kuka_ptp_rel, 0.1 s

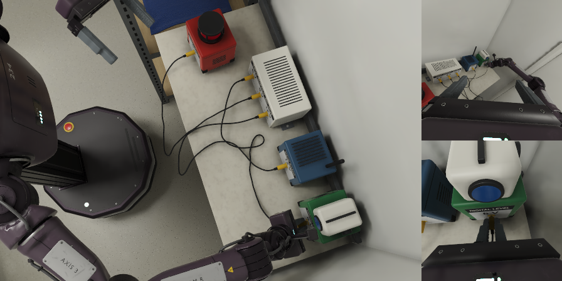R joints 75 61 -83 65 -44 -4 -92, 685 -470 52, 61 2 -79, 4 -100 0, 12. L joints 102 49 -46 130 -67 6 -26, 399 -10 460, 48 -77 -42, -67 -63 39, 110. Torso joints 676. Camera 457 -347 1082, 5 17 -98, 96 -28 0

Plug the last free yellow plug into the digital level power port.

R: PTP_REL {A1 0.04, A2 -0.22, A3 -0.03, A4 -0.38, A5 -0.01, A6 0.12, A7 -0.11}
R: GRIP(0.0)
L: PTP_REL {A1 -0.02, A2 -0.03, A3 -0.04, A4 -0.05, A5 0.01, A6 -0.03, A7 -0.05}
